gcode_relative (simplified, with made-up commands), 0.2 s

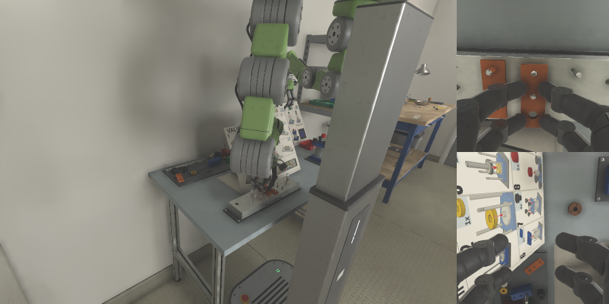R 482 -431 290, 0 0 -100, -100 3 0, 44, tips 18 -31 146, 18 30 146, -18 30 146, -18 -30 146. L 163 67 67, 0 -1 -100, 0 100 -1, 10, tips 19 12 147, 18 -14 147, -18 -14 147, -18 15 146. Base. Camera -329 688 551, 69 -60 -40, -64 -77 4

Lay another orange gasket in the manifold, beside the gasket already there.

T1 G91 G1 X0.0 Y0.0 Z0.0 A0.0 B0.0 C0.0 S44.7
T2 G91 G1 X-0.1 Y-0.4 Z-13.0 A0.0 B0.0 C0.0 S0.0
